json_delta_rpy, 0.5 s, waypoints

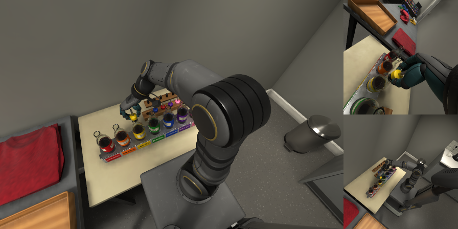R 373 130 234, 0 0 -100, 18 98 0, 21, tips 13 21 104, 18 55 105, 3 54 105. Base. Camera 4 129 733, 51 -24 -83, -43 -90 0

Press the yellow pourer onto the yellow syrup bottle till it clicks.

{"arm": {"position": {"x": -0.1, "y": 0.0, "z": -26.1}, "rotation": {"roll": 0.0, "pitch": 0.0, "yaw": -0.1}, "grip": 0.07, "thumb": {"thumb_x": 3.0, "thumb_y": 25.1, "thumb_z": -8.4}, "index": {"index_x": -1.0, "index_y": -16.4, "index_z": -6.0}, "middle": {"middle_x": 0.5, "middle_y": -8.9, "middle_z": -3.5}}, "base": {"forward": -0.1, "left": 0.1, "turn_left": 0.0}}
